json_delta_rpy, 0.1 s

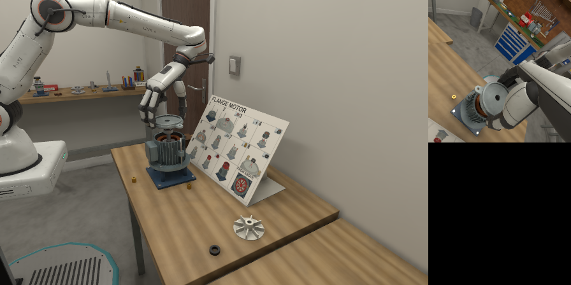R 576 -55 228, 1 0 -100, -92 -39 -1, 105, tips 21 6 177, 34 132 178, 9 132 178, -15 61 79, -31 59 73. Base. Camera 459 -889 512, 30 86 -41, 95 -32 3

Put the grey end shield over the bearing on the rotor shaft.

{"arm": {"position": {"x": 0.5, "y": -0.5, "z": -1.6}, "grip": 0.66}}
